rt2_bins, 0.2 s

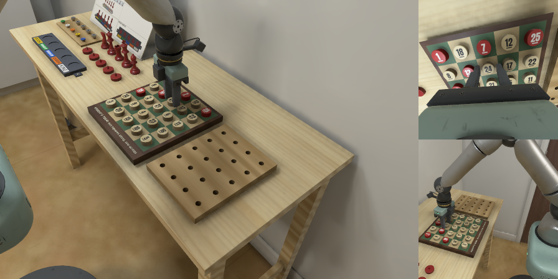R 573 72 40, 0 0 -100, -10 -100 0, 37. Camera 159 -577 588, 48 56 -68, 78 -63 4

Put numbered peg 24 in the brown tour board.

0 127 128 146 128 128 130 77
